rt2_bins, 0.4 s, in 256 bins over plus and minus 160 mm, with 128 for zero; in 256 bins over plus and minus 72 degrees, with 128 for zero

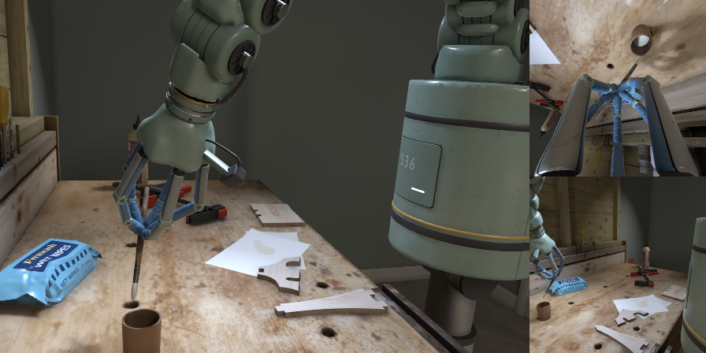R 639 106 171, 24 -42 -88, 95 -9 30, 6, tips 0 -8 190, 9 -3 190, 4 6 190, -7 10 191, -10 -3 191. Camera 653 711 387, -28 -93 -22, -96 28 6

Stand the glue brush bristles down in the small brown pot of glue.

0 130 136 127 125 134 135 255 128 128 128 128 128 128 128 128 128 128 128 128 128 128 128
